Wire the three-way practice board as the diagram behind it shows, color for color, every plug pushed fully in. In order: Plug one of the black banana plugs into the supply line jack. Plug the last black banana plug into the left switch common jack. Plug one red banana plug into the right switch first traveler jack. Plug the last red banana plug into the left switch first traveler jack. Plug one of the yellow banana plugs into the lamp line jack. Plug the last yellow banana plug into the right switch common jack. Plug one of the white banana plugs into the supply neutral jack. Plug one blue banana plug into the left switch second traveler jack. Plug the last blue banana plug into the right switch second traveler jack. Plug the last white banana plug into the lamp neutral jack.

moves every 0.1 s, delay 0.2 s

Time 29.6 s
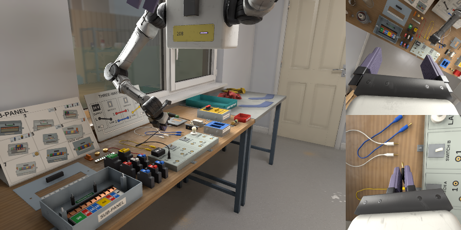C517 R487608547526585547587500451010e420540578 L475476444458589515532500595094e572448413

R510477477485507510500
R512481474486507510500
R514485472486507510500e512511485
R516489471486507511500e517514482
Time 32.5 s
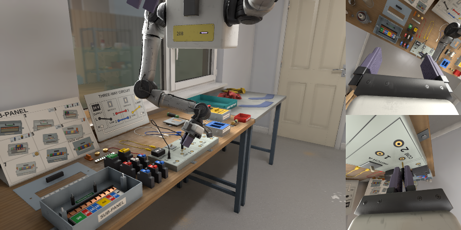C517 R512617505452582469554499416010e463559555 L475476444458589515532500595094e572448413

R500507501
R500508500500500499500
R500509500
R500510501501500500500
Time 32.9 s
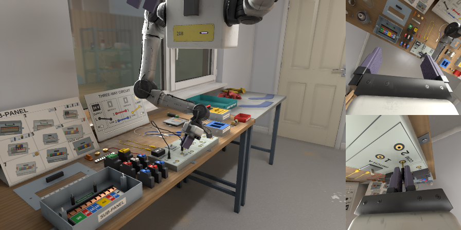C517 R512620505455584470554499416010e463559556 L475476444458589515532500595094e572448413

R500511501
R499511502502499499500
R499512503
R499510503502500499500
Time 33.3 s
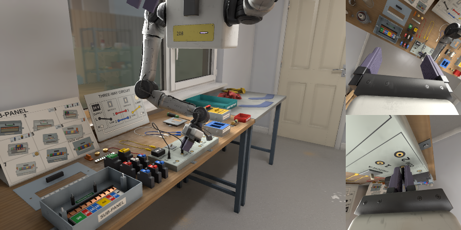C517 R512624505455584471554500416010e465560556 L475476444458589515532500595094e572448413

hold
hold
hold
hold
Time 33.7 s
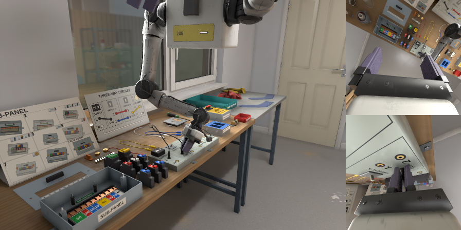C517 R512624505454584471554500416010e465560556 L475476444458589515532500595094e572448413

R499505501501500498500
R500501500500500499510e496500497
R500500500500500500509
hold
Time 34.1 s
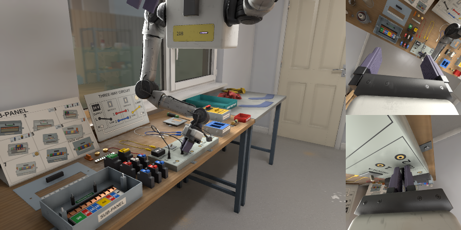C517 R512624505454584470554500416010e465560556 L475476444458589515532500595094e572448413

hold
hold
hold
R500499500500500500513
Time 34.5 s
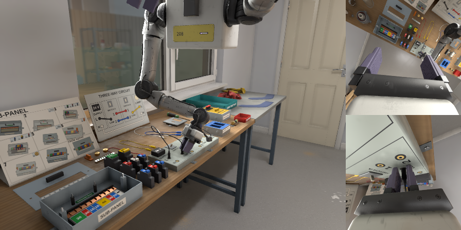C517 R512624505454584471554500416019e464560555 L475476444458589515532500595094e572448414

R502497501
R505493503
R508484505501501498500
R509476507502502497500
R505470508504505494500e494499506
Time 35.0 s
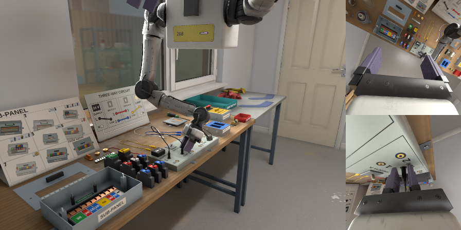C517 R513622506455584471554500416031e465560556 L475476444458589515532500595094e572448413

R500468510506509490500e489499509
R491470511506511488500e484499514
R487474513506511487500e482498519
R482478515506512486500e479496524
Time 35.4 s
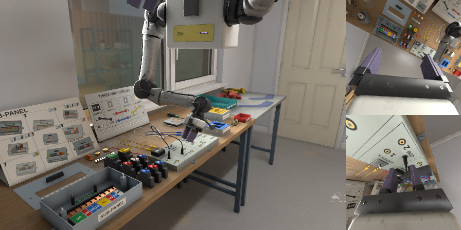C517 R514608510463591481545500411032e460560560 L475476444458589515532500595094e572448413

R479481517505512486500e476495527
R476485518505512486500e474493530
R475488518504512486500e473490532
R473491517503511486500
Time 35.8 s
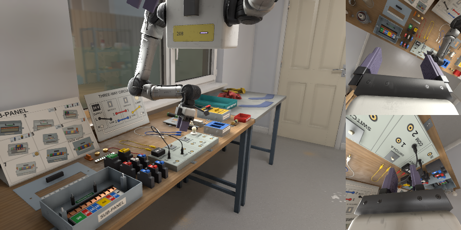C517 R506599517481598494529500404032e450557572 L475476444458589515532500595094e572448413

R472493516503511485500
R471495514502512485500
R471497513501512485500
R470499512501511485500e470475530
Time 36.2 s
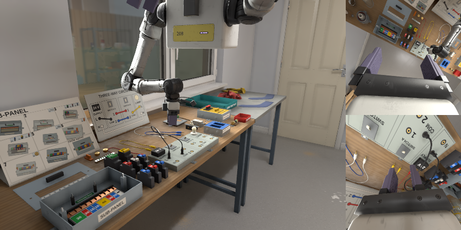C517 R494595524503600500512500401032e438551587 L475476444458589515532500595094e572448413

R469500509500511485500e470473527
R469502506499512485500e473473526
R469505505499512485500
R469507501498511485500
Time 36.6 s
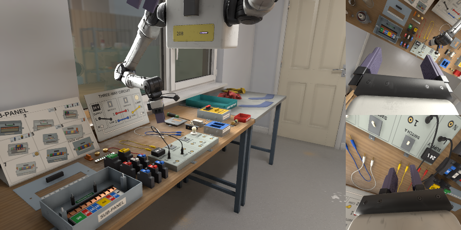C517 R481594528525597499494500400032e425539599 L475476444458589515532500595094e572448413

R470510497497511485500
R472513493496512485500
R474516490496512486500
R477519487495511486500
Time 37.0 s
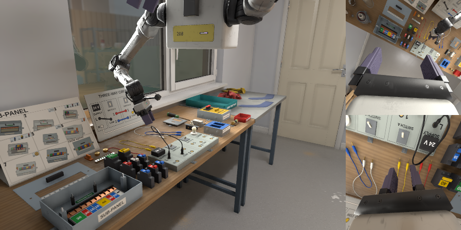C517 R468598528546588489477500403032e418531605 L475476444458589515532500595094e572448413

R481522485494512486500
R485524484494512486500
R490527485494512487500
R494528486493511488500
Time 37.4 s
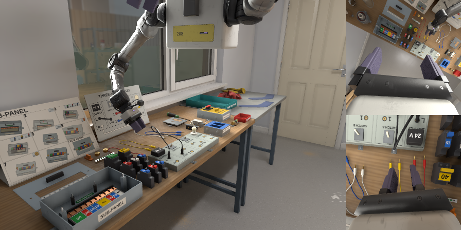C517 R458607522560575474460500408032e420533604 L475476444458589515532500595094e572448413

R498527488493510488500
R500520491495508491500
R502513495497505495500
R501506499498503498500
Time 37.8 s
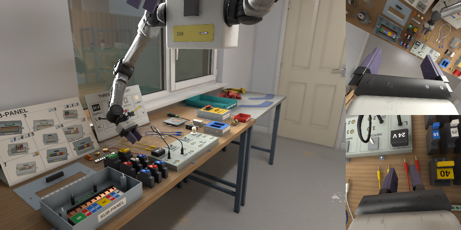C517 R456618516567560457446500416032e430542601 L475476444458589515532500595094e572448414

R500502500499501500500
hold
hold
R505504497500499500491
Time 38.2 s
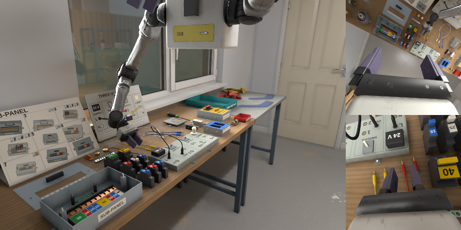C517 R456621515568557453443500418032e432544601 L475476444458589515532500595094e572448413

R509510495
R513515493501499500500
R513518493501498500500
R510517494
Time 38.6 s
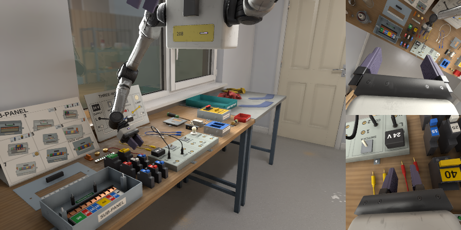C517 R459624514568557454444500417032e434546598 L475476444458589515532500595094e572448413

R506513497
R501509500
R500505500
R500502500
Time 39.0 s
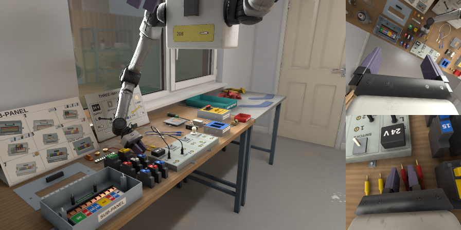C517 R462630512569557455445501416023e438550593 L475476444458589515532500595094e572448414

hold
R500501500500500500477
hold
hold
hold
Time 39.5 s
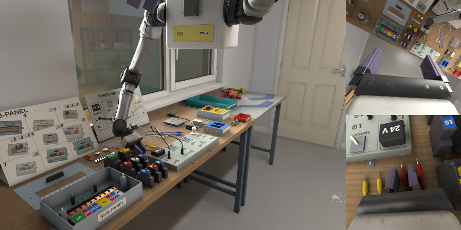C517 R462631512569557455445500416022e438550593 L475476444458589515532500595094e572448413

hold
hold
hold
hold
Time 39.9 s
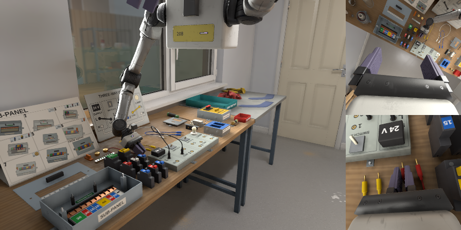C517 R462631512569557455445500417010e438550593 L475476444458589515532500595094e572448413

R501494504501499502500
R501486508502498503500
R500476514504495506500
R503468519506493510500
R506466524507491512500
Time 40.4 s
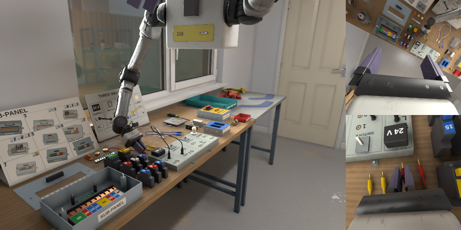C517 R463625515567562460448500414010e433545598 L475476444458589515532500595094e572448413

R509469527507490513500
R513472529507490514500
R516474530507490515500
R518476530506490515500
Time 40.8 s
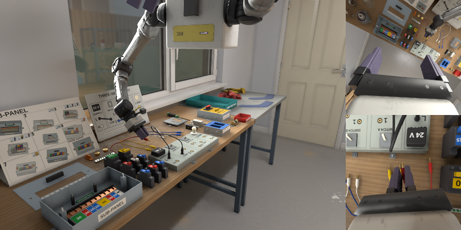C517 R466611527557578476461500408010e422534606 L475476444458589515532500595094e572448413

R520479530505490515500
R523481529504490516500
R526483527504490516500
R529485524504490516500
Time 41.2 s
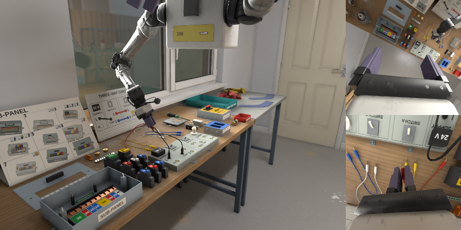C517 R475601540539591489475499403010e422530613 L475476444458589515532500595094e572448413

R531487522503490516500
R534489517502489516500
R535491512501489517500e534526495
R538495506500490517500e540529490
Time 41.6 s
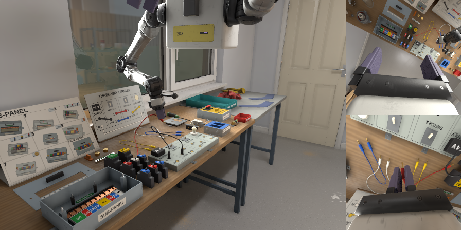C517 R488595550517598498491500400010e432536615 L475476444458589515532500595094e572448413

R538498501500490517500e545530486
R538501494500490516500e547530480
R537504488499490516500e546528475
R535509483498490516500e544524471
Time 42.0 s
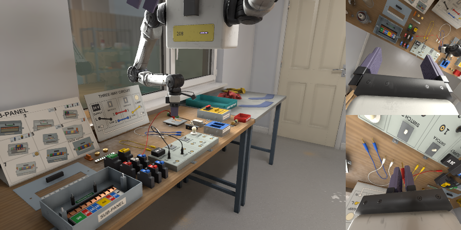C517 R505594551492600498506499400010e451549609 L475476444458589515532500595094e572448413

R532512479497490516500e540520468
R528515476496490516500e535516467
R525520476496490516500e536511473
R520526479496490515500e536506485
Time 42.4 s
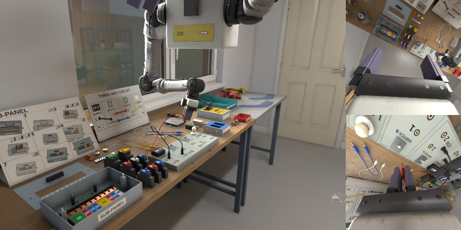C517 R519599542469595491522498402010e469558596 L475476444458589515532500595094e572448413

R515531483495490514500e533503493
R508530489495491512500e522502493
R504526493497494508500
R501518496498497504500
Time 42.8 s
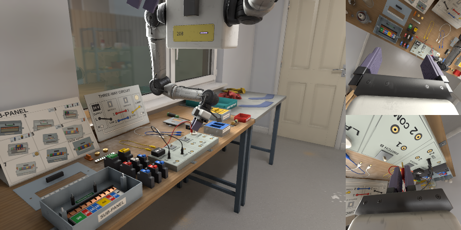C517 R526612534451585479536498407010e482560590 L475476444458589515532500595094e572448413

R500510499
R500504501500499500500
hold
hold
